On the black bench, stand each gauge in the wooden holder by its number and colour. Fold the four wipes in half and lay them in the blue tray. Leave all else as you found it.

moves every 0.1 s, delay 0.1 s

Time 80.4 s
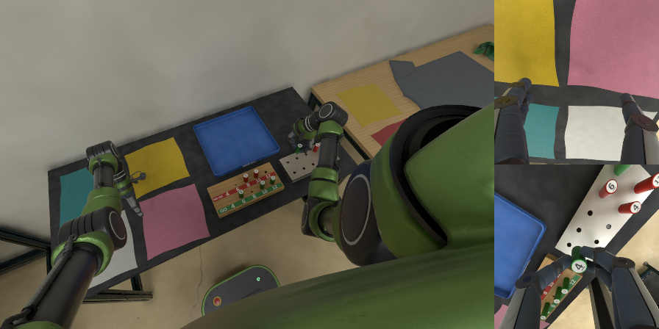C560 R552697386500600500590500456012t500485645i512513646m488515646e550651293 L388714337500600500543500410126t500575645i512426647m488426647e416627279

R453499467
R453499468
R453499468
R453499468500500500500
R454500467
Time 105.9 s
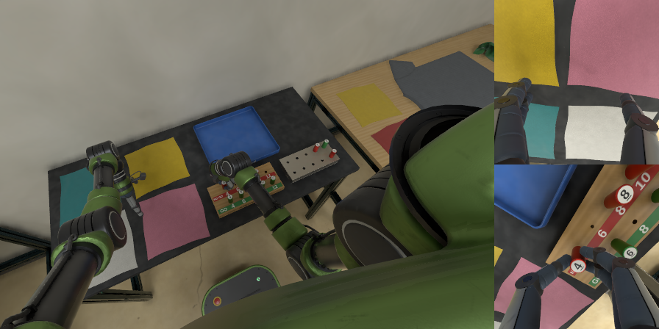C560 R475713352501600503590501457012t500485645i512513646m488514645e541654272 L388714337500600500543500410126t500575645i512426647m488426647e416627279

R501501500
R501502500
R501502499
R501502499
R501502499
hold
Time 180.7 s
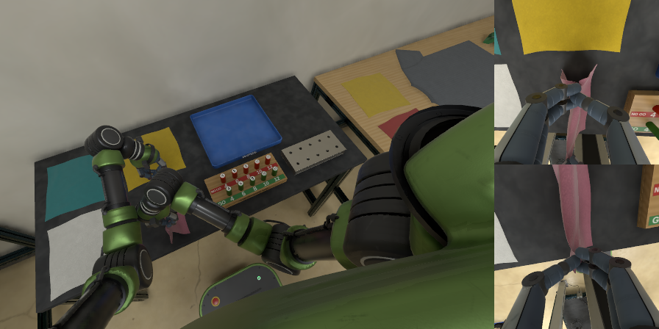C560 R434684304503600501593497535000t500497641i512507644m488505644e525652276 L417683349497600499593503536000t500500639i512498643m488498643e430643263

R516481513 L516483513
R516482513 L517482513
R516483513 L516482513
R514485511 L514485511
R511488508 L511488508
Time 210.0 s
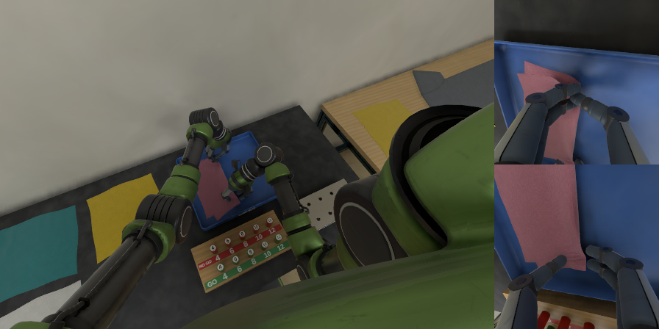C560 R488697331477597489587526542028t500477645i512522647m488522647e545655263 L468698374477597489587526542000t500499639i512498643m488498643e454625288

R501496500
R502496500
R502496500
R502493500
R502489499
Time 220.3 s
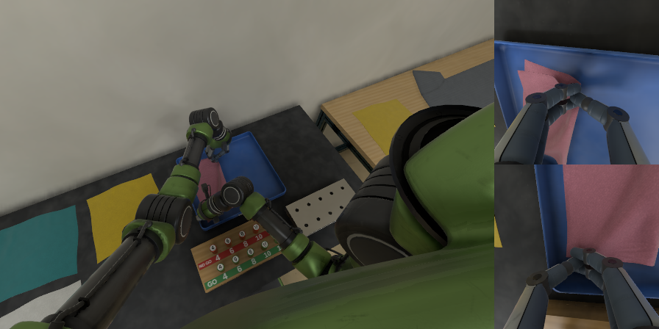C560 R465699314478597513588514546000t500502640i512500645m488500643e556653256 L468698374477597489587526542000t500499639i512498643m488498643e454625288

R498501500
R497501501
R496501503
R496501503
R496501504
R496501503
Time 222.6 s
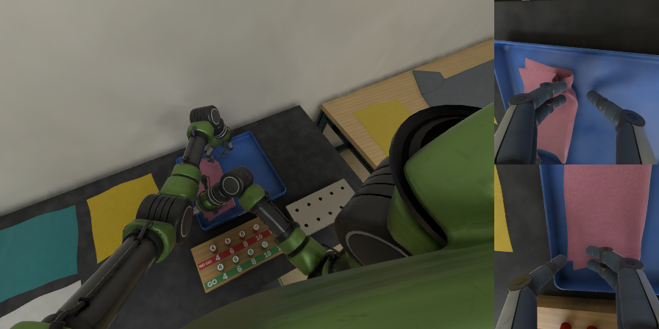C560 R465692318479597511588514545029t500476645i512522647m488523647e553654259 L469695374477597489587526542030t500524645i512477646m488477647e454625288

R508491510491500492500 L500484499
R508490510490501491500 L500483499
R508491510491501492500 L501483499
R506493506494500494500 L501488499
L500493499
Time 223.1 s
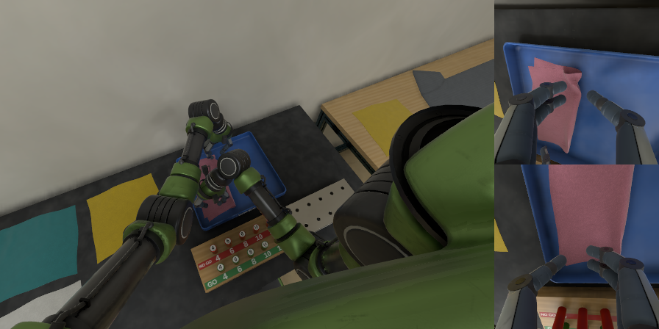C560 R469688323490599498590510543029t500476645i512523647m488523647e545655266 L469688374477597489587526542030t500524645i512477646m488477647e454625287

hold
hold
hold
hold
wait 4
L493500496500500498500t500495500i500505500m500505500
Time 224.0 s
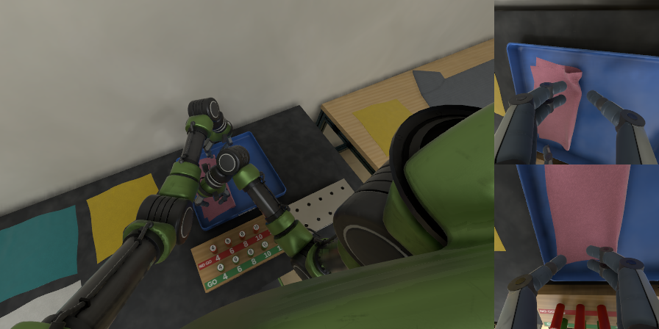C560 R470688323492600497590509543029t500476645i512523647m488523647e544655268 L469688374477597489587526542030t500524645i512477646m488477647e454625287

L486500492500500495500
L480501489500499493500t500495500m500506500
L479501488500499492500t500495500i500505500m500506500
L479501489499499493500t500495500i500505500m500506500
L479501489499500493500t500495500i500505500m500506500
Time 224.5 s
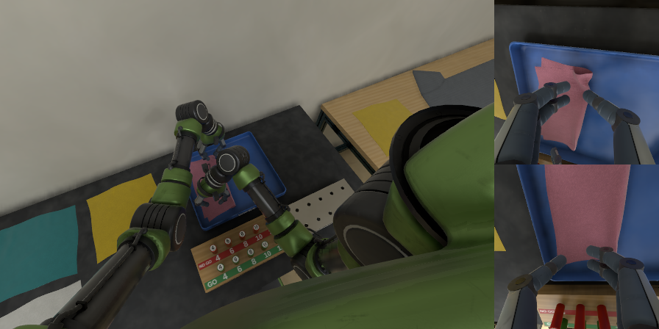C560 R470688323492600497590509543029t500476645i512523647m488523647e544655268 L463688371484598489589519542017t500517645i512483647m488484647e450629284

L480501489499500493500t500495500i500505500m500506500
L480501488500500492500t500495500i500505500m500506500
L480501488500499492500t500495500i500505500m500506500
L480500489500499492500t500495500i500505500m500506500
L479501489499499493500t500495500i500505500
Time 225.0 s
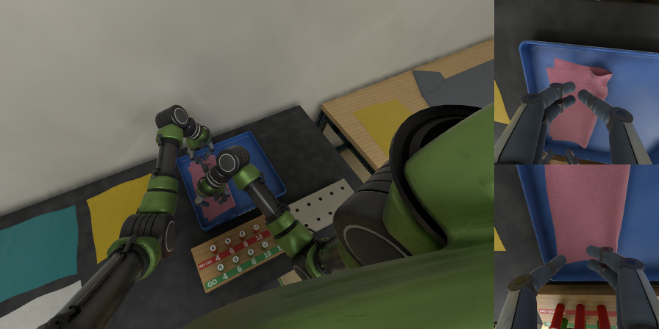C560 R470688323492600497590509543029t500476645i512523647m488523647e544655268 L455689367496599488590509543001t500510646i512490647m488493647e444633280

L479501489499500493500t500496500i500505500
L480502489499500493500t500493497i500506498m500507497
L481502489500500493500t500484491i500512494m500513493
L483504491500499494500t500481488i500515492m500516491
R500499499 L486506492500499495500t500481488i500515492m500516491
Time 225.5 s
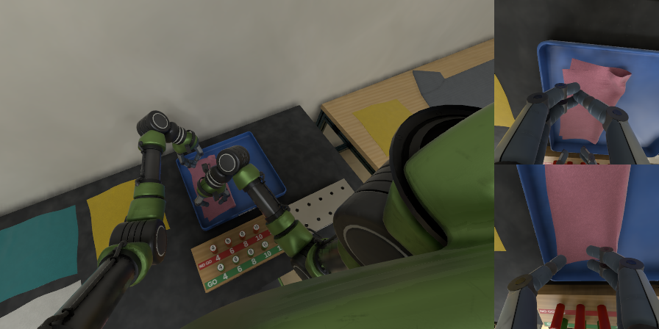C560 R470688323492600497590509543029t500476645i512523647m488523647e544655268 L446690363506599487590500543000t500503644i512497645m488498646e438635277

L491508494t500488494i500509496m500511495
L495509496t500495498i500504498m500505498
L497510497t500502501i500498501m500499500
L498510498
L498510498t500501500
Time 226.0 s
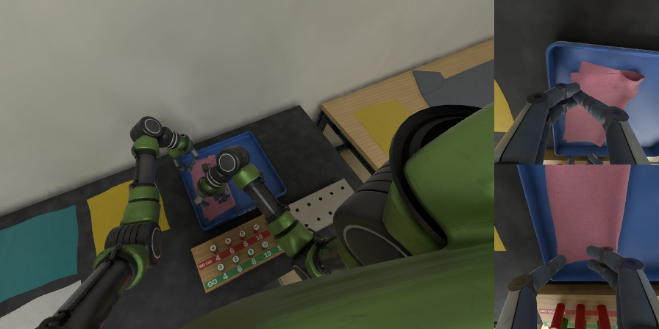C560 R470688323492600497590509543029t500476645i512523647m488523647e544655268 L443693361510599487590497544000t500504644i512496646m488497646e436636275

L499509498
L499508499m500501500
L500507499
L500505499
L500504499
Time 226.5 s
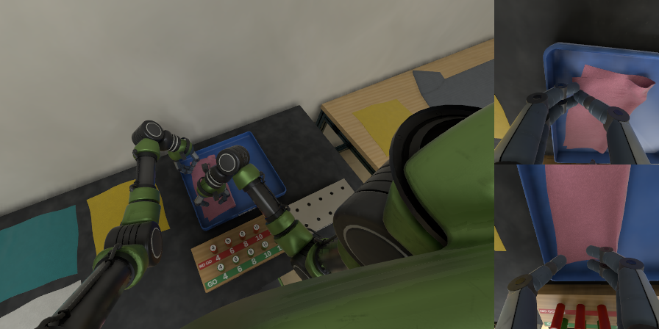C560 R470688323492600497590509543029t500476645i512523647m488523647e544655268 L443698361510599487590497544000t500504644i512496646m488496646e436636275

L500505499
L500505499t500490495i500508496m500510496
Lt500480488i500516492m500518491
Lt500475483i500519489m500522487
Lt500477485m500521488
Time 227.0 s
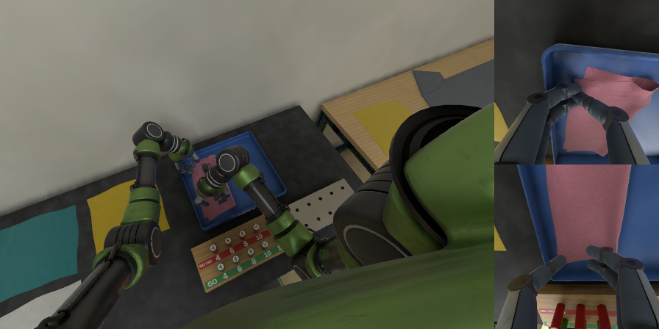C560 R470688323492600497590509543029t500476645i512523647m488523647e544655268 L442699361510599488590497544000t500502642i512499644m488499645e435636276

Lt500478486i500517491
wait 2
L500501500
L500501501
L500501503
L499501504
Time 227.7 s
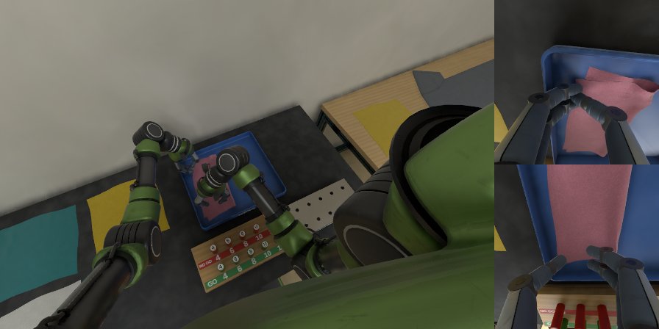C560 R470688323492600497590509543029t500476645i512523647m488523647e544655268 L442699362510599488590497544000t500499641i512500643m488501644e435636276

L499501504
L499501504
L499501504
L499501504
L499501504
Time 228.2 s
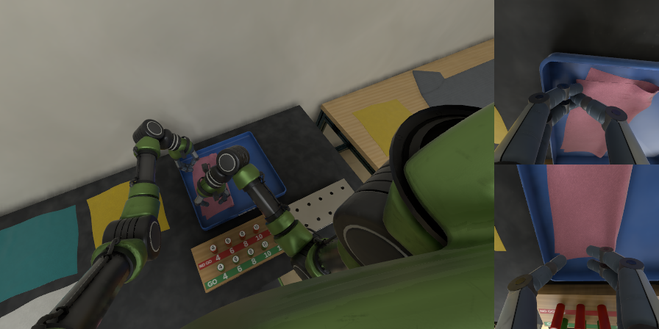C560 R470688323492600497590509543029t500476645i512523647m488523647e544655268 L442699364510599487590497544000t500499641i512500643m488501644e435634278

L499501504
hold
hold
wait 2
Rt500492500i500508500m500508500 L500497498
R500499499 L500493498
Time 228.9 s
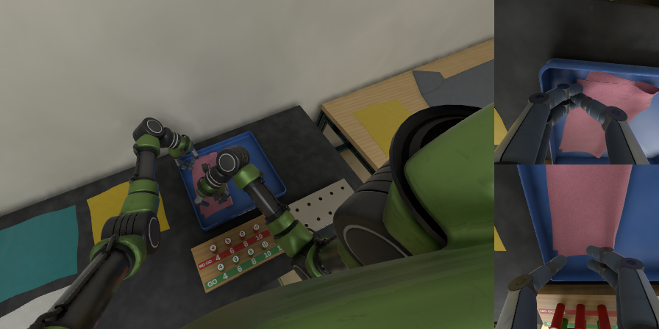C560 R470688323492600497590509543029t500476645i512523647m488523647e544655268 L442699366510599488590497544000t500499641i512501643m488501644e435632280

R500498499 L500486499
R499497499 L500481499t500480487
R493496497500500499500 L498478498502500501500t500491494i500505496m500507495
R486496495501500497500 L495479497504501503500t500514502i500485502m500485501
R477496493502501496500 L491479496507501505500t500525504i500472503m500471502
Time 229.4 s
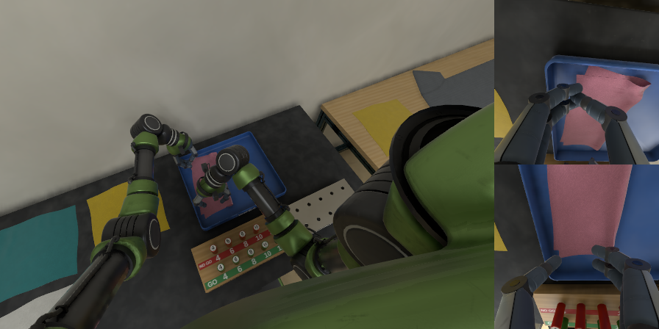C560 R469687323492600497590509543045t500468645i512530647m488531647e543655268 L442694365509599488590497544000t500499641i512500644m488501645e435633279

R472496493503501495500 L489481496508500507500t500531504i500473503m500472502
R473496493502501495500 L489485496508500507500i500480502m500479502
R479497494502500496500 L491488497506500505500i500491500
R488498495 L495493498504500503500m500496500
hold
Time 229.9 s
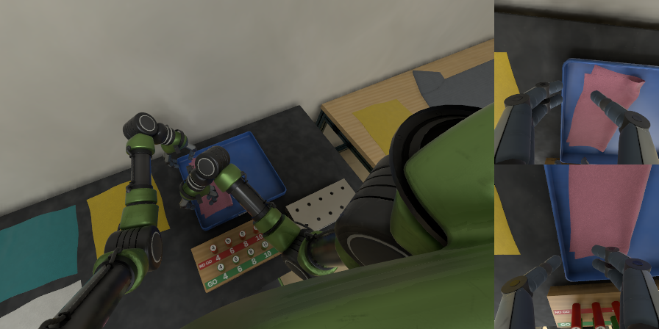C560 R459686321499600499590501543045t500468645i512531647m488531647e538654273 L437686364501600498590500543043t500531645i512471647m488471647e436638273

hold
hold
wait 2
R501500500
L501499500
hold
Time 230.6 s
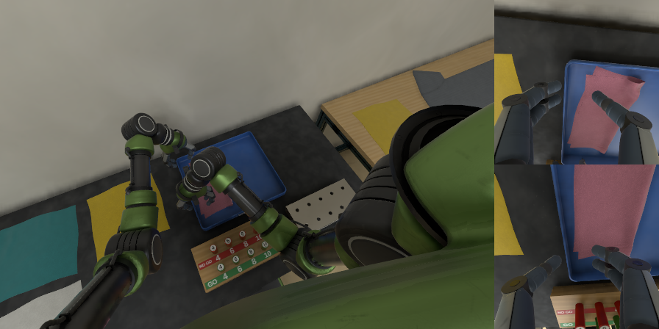C560 R458686320500600500590500543045t500468645i512531647m488531647e537654274 L437686364500600500590500543045t500532645i512469647m488470647e436639272

hold
hold
hold
B500503500
B501513500
B503528500
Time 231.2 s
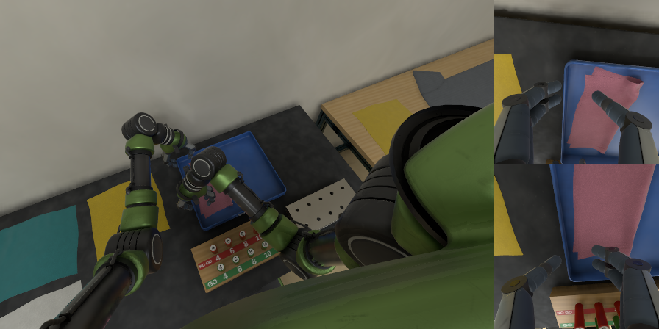C560 R458686320500600500590500543045t500468645i512531647m488531647e537654273 L437686365500600500590500543045t500532645i512469647m488470647e435638272

B504542499
B505553499
B505560500
B505563500
B505561499
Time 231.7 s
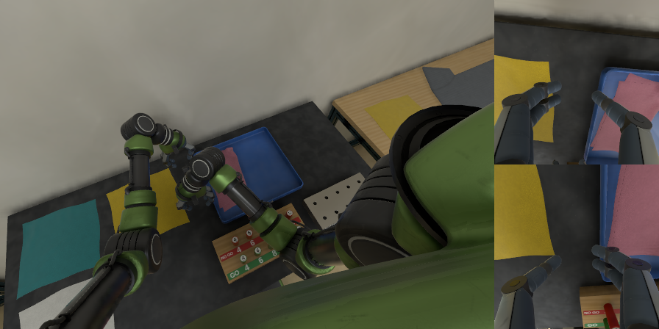C560 R457686320500600500590500543045t500468645i512531647m488531647e536654274 L436686364500600500590500544045t500532645i512469647m488470647e435638272

B505555499
B504545500
B503533500
B502518500
L504499500
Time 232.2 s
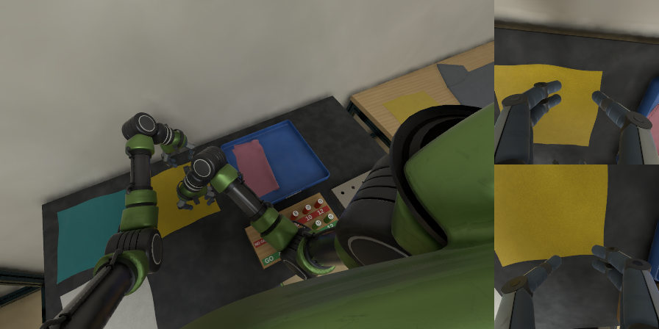C560 R459686321500600500590500543045t500468645i512531647m488531647e539654274 L438686365500600500590500543045t500532645i512469647m488470647e438638273

hold
hold
hold
hold
hold
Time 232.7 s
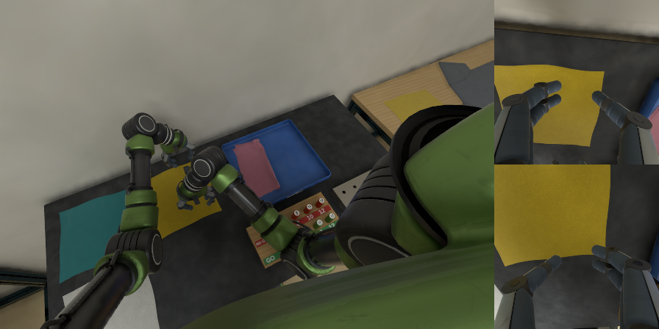C560 R457686320499600500590501543045t500468645i512531647m488531647e536654273 L436686364500600500590500543045t500532645i512469647m488470647e435638271

hold
hold
hold
R498502498 L496502496
R493506496500499499500 L490505493500499501500
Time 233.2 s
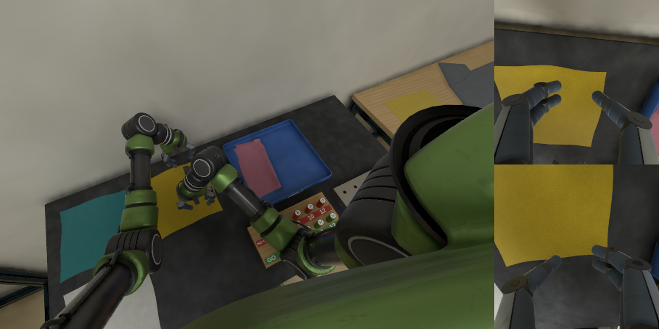C560 R458686320500600500590500543045t500468645i512531647m488531647e537654274 L437686364500600500590500544045t500532645i512469647m488470647e436638272

R487510493501499499500 L481510487
R483513491501498498500 L476513484499499501500
R481515490 L472516482499499502500
R482516490501498498500 L473517482499498502500
R485517491 L477517485
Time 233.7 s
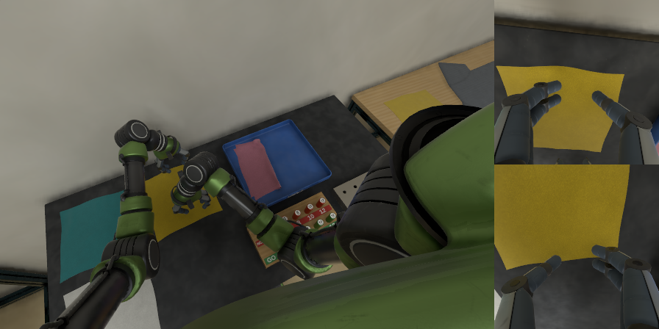C560 R453690318502600501589498545045t500468645i512531647m488531647e535654275 L429690360499600499590502544045t500532645i512469647m488470647e434640268

R489517493 L483517488
R493516496501499500500 L490515493
R497514498 L495514496500500501500
R499511498 L499511498
R501508499 L500508499
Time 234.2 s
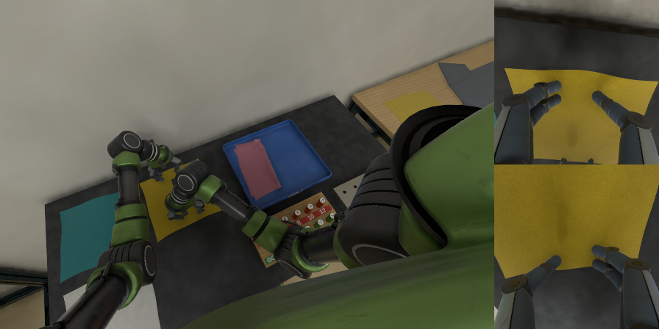C560 R448698316503600502589496546045t500468645i512531647m488531647e533654275 L422697356497600499589503546045t500532645i512469647m488470647e432642265

R501505499 L501505499
R501503499
L501502499
Rt500500501 Lt500500501
hold
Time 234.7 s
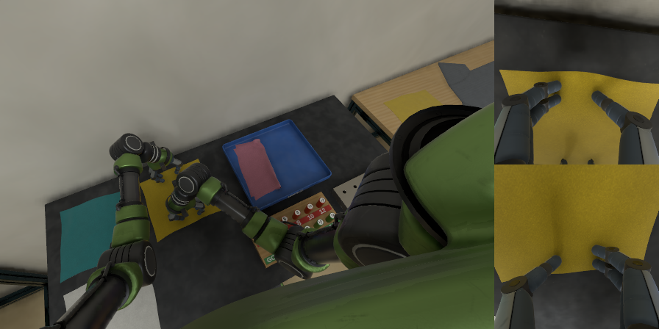C560 R448700316502600502589497546044t500469645i512531647m488531647e533654275 L422700356497600499589503546044t500531645i512469647m488470647e432642265

Lt500501501
hold
Ri500499500 Lt500500501
Rt500504499i500496499m500496499 Lt500496499i500503499m500504499
Rt500510497i500492498m500492498 Lt500497500i500503500m500503500
Rt500520494i500485496m500485496 Lt500494499i500504500m500504500
Rt500528489i500479494m500479494 Lt500484496i500511498m500511498
Rt500520493i500484496m500484496 Lt500497500i500502500m500502500
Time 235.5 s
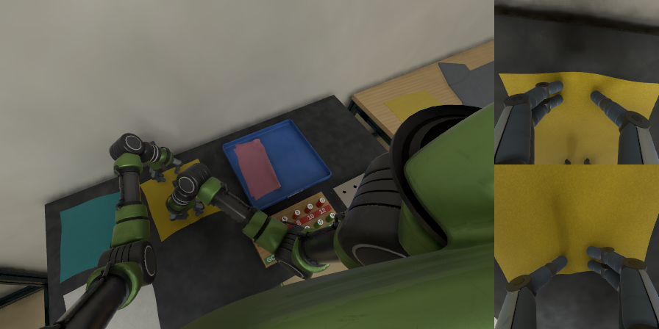C560 R448700316503600502589497546020t500482642i512520644m488520644e533654275 L422699356497600499589503546038t500528645i512473646m488473646e432642265

Rt500486506i500510504m500509504 Lt500491498i500508499m500508499
Rt500478509i500516505 Lt500507502i500496501m500496501
Lt500508502
Rt500489502m500507501 Lt500509503
Rt500491502 Lt500509503
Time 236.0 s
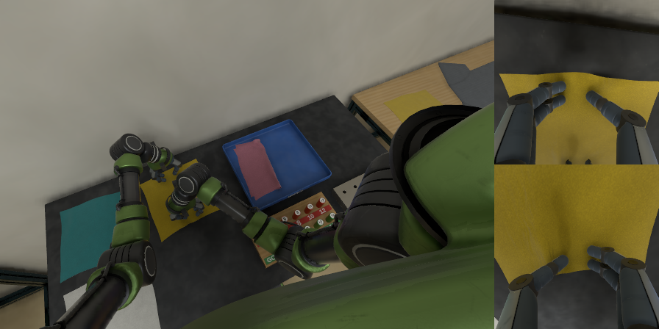C560 R448700316503600502589496546029t500478644i512525646m488524647e533654275 L422700356497600499589503546031t500523644i512475646m488476646e432642265

Rt500492502 Lt500508502
Rt500495502m500499500 Lt500503501i500502500m500502500
Rt500502500i500496499m500496499 Lt500496499i500503499m500503499
Rt500508498i500492498m500491498 Lt500491497i500507498m500507498
Rt500512496i500489497m500489497 Lt500487496i500509498m500509498
Rt500497501i500501501m500501501 Lt500490497i500506499
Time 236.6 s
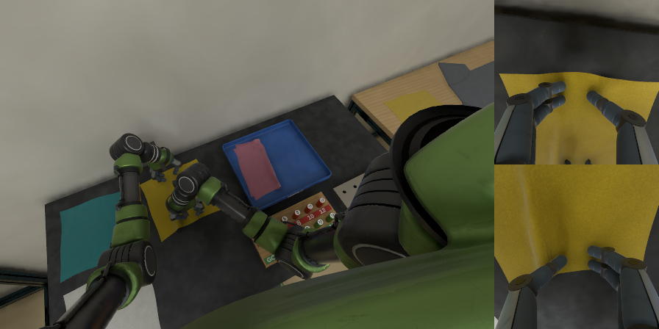C560 R448700316503600502589497546027t500478644i512523646m488522646e533654275 L422700356497600499589503546028t500523644i512477645m488477646e432642265

Rm500505502 Lt500496500m500503500
Rt500493503i500503502m500504502 Lm500502500
Rt500495502m500502501 Lt500501502i500500501m500500501
Rt500499502i500497501m500498501 Lt500500501i500501501m500501501
Rt500506498i500494498m500494498 Lt500499500i500502500m500501500
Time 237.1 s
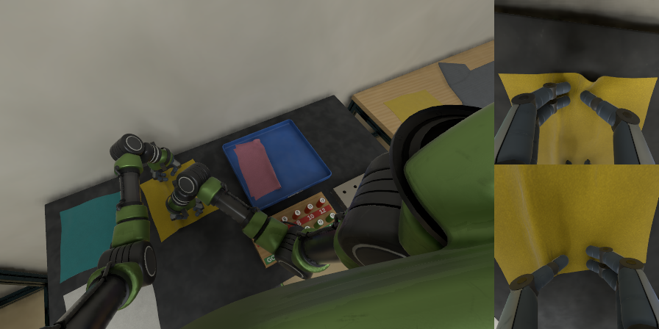C560 R448700316503600502589497546025t500479644i512522646m488522646e533654275 L422700355497600499589504546014t500514643i512483645m488484645e432642265

Rt500516494i500487495m500486495 Li500501500m500501500
Rt500519492i500485494m500484494 Lt500501501i500500501
Rt500510496i500492497m500491497 Lt500502501i500499501m500499501
Rt500502501i500498501m500497501 L500500499t500501501i500500501m500500501
Rt500486507i500509505m500510505 Lt500497499i500503499m500503499
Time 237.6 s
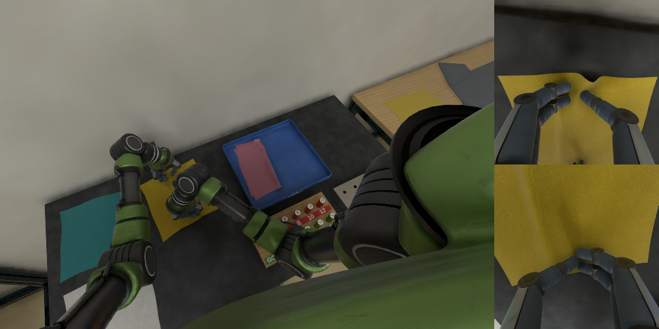C560 R448700315503600502589496546000t500496638i512508642m488507642e534654275 L422700356497600499589503546013t500514644i512484646m488484645e432642265

R500500500t500488506m500509504 Lt500494498i500506498m500506498
Rt500492504i500505503m500506503 Lt500487494i500510496m500511496
Rt500495502 Lt500487494i500511496m500511496
Rt500499501i500499500m500499500 Lt500487494i500510496m500511496
Rt500507497i500493497m500493497 Lt500489495i500509497m500510496
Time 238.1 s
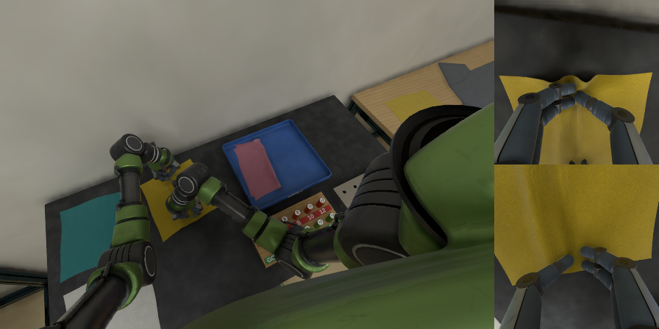C560 R448700316503600502589497546009t500487644i512514646m488514646e533654275 L422700355497600499589504546000t500504640i512492643m488492643e432642265

Rt500515493i500487495m500487495 Lt500491496m500508497
R501501499t500516493i500487495m500487495 Lt500493498i500507498m500506498
Rt500510496i500492497m500492497 Lt500496499i500505499m500505499
Rt500510495i500490496m500491497 Lt500492496i500509497m500508497
Rt500509496m500492497 Lm500509497
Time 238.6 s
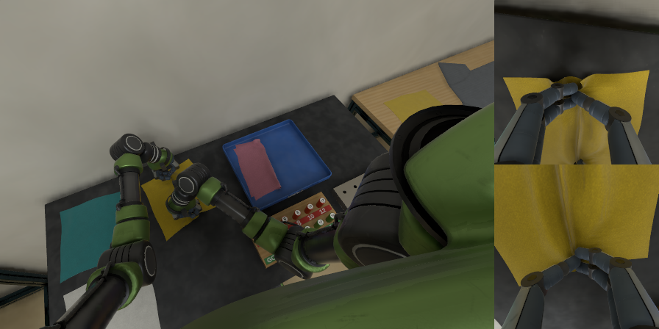C560 R448700316503600502589496546000t500497640i512506643m488504643e533654275 L422700356497600499589503546000t500502640i512493643m488494643e432642265

Rt500515491i500485493m500487494 Lt500485492i500514494m500514494
Rt500516490i500484492m500486493 Lt500484491i500515493m500515493
Rt500516490 Lt500484490i500515492m500515492
Lt500484490i500516492m500516492
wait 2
R500498499m500487493 L501499499
R501495499 L501495499
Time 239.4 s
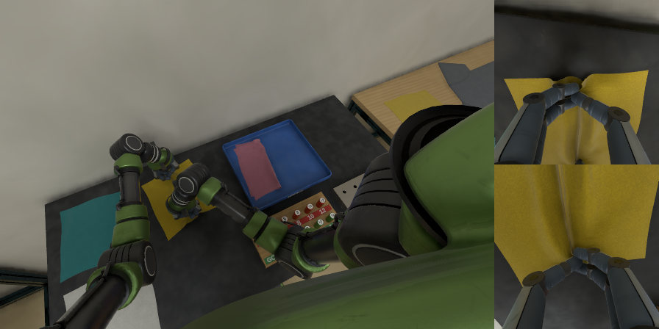C560 R448700316503600502589496546000t500500639i512504643m488502643e533654275 L422700356497600499589504546000t500500640i512495644m488495644e432642265

R501490499 L501490499
R501485499i500486493 L501486500t500484490
R501483500t500514492 L501483500
R501482500m500487493 L501482499
R502481500t500490507i500504504m500505504 L502481500
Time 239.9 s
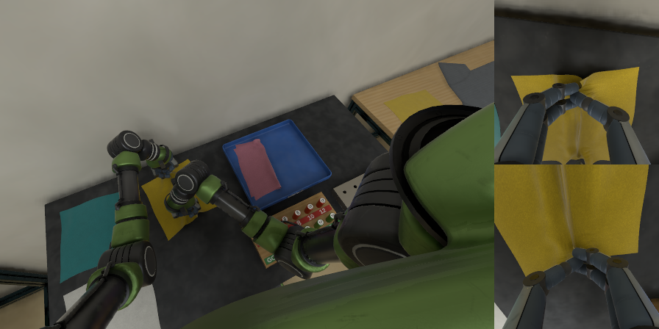C560 R448695315503600502589497546000t500501639i512502643m488502643e533654275 L422695355497600499589504546000t500499639i512495644m488497643e432642265

R503480501t500492507i500503504m500503504 L504480501
R507477502499501501500t500495505i500501503m500501503 L508477503
R510475504499501502500t500499501i500498500m500499500 L512475504500501500500
R513474505499501502500t500514492i500488494m500488494 L514473506
R510481504499501502500t500524485i500480489m500480489 L511481504
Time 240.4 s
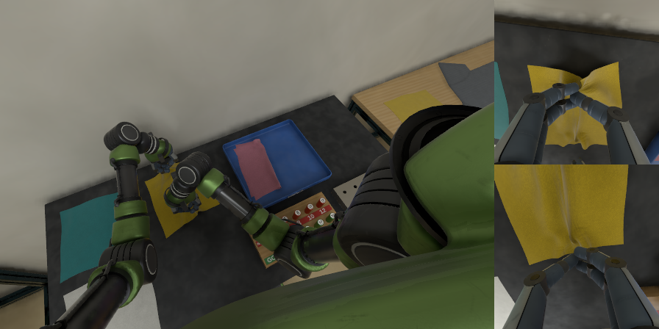C560 R451686317501600501589498546000t500494645i512505646m488504646e533654276 L425686357497600499589503545000t500499639i512495644m488497643e433642266

L505489502
Rt500514492i500487494m500487494
Rt500508497i500492497m500493497 L500499499
Rt500501499i500498499m500498499
Rt500497501i500501500m500502500
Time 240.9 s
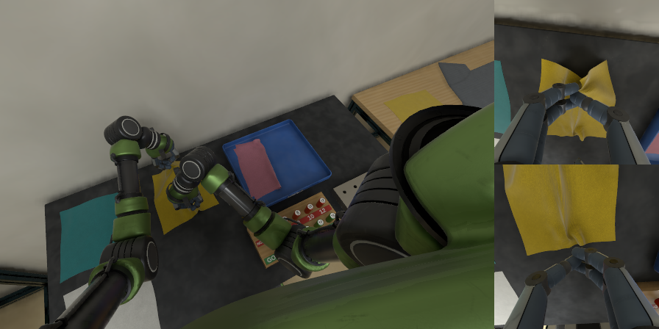C560 R452682317500600500589500545000t500498643i512502646m488502645e534654276 L427682358497600499589503545000t500499639i512495644m488497643e433641267

Ri500501500m500501500
R500501500t500494501i500505501m500505501
R498503501t500486502i500513502m500513502
R495507504500499500500t500481502i500519501m500519501
R493510505t500484501i500516500m500516500
R492512506501498499500t500491500m500510500
